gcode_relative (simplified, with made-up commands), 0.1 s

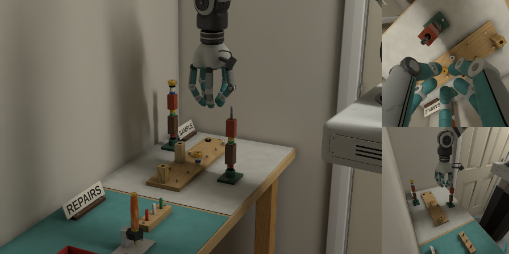R 571 -67 203, -1 1 -100, 100 8 -1, 26, tips 0 -21 147, 20 -7 146, 12 17 146, -12 17 146, -19 -7 147. Camera -236 1257 683, 52 -79 -34, -84 -55 0

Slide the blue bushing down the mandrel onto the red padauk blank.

G91 G1 X9.1 Y-0.3 Z-20.4 A0.0 B0.0 C0.0 S26.0
